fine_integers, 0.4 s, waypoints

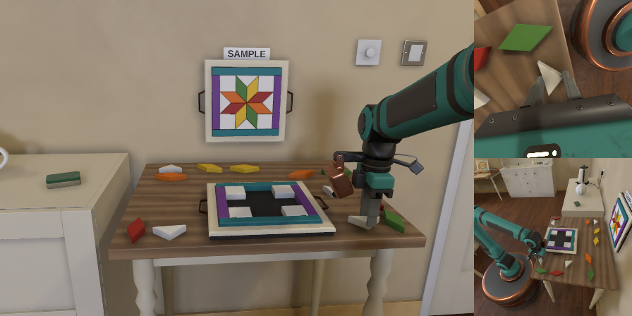R 432 -181 35, 0 0 -100, -91 41 0, 37. Base. Camera -121 414 424, 86 -39 -31, -41 -91 1
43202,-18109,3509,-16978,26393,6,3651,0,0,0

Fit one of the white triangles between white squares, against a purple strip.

45889,-16181,7549,-13553,28313,-4,25,3,0,1
